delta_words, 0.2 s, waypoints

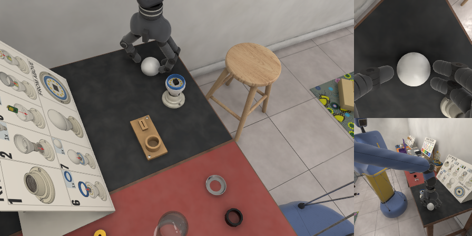R -23 633 602, 1 100 0, 96 -1 -26, 60, tips 0 -42 167, 15 40 169, -15 40 169. Camera 664, 8 84 54, 100 -9 0

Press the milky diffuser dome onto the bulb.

R down 16 near 1 tipaway 0t500501500i500500500m500500500
